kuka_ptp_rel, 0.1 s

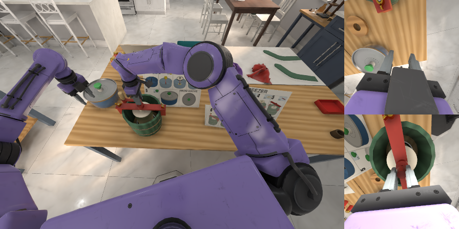R joints 121 -13 39 61 128 80 132, 552 44 255, -2 -3 -100, -94 34 1, 25. L joints 84 41 106 69 -54 -124 -63, 613 297 280, -1 0 -100, -73 68 1, 44. Torso joints 817. Base. Head -16 58. Camera 117 -19 739, 52 -15 -84, -28 -96 0

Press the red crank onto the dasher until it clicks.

R: PTP_REL {A1 -0.36, A2 -0.08, A3 -0.08, A4 -0.04, A5 -0.06, A6 -0.35, A7 0.22}
R: GRIP(0.0)
